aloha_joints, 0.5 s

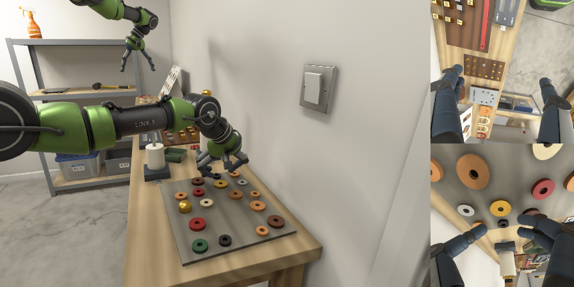R joints -14 18 72 -1 -46 -146, 646 -33 48, 6 37 -93, -98 21 2, 45, tips 0 -32 129, 12 31 131, -12 30 131. L joints 43 76 10 -29 -115 -48, 534 707 297, 0 0 -100, -100 0 0, 126, tips 0 75 145, 12 -74 147, -12 -74 147. Torso joints 780. Base. Camera 385 -601 383, 37 86 -36, 92 -40 0
[0.750, 1.319, 0.183, -0.502, -2.001, -0.845, 1.00, 0.000, 0.075, 0.145, 0.012, -0.074, 0.147, -0.012, -0.074, 0.147, -0.241, 0.314, 1.254, -0.019, -0.800, -2.541, 0.36, 0.000, -0.032, 0.129, 0.012, 0.031, 0.131, -0.012, 0.030, 0.131, 0.780, 0.000, 0.000, 0.000]

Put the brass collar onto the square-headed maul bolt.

[0.750, 1.319, 0.183, -0.502, -2.001, -0.845, 1.00, 0.000, 0.075, 0.145, 0.012, -0.074, 0.147, -0.012, -0.074, 0.147, -0.241, 0.318, 1.226, -0.023, -0.774, -2.539, 0.36, 0.000, -0.031, 0.129, 0.012, 0.031, 0.131, -0.012, 0.030, 0.131, 0.780, 0.000, 0.000, 0.000]
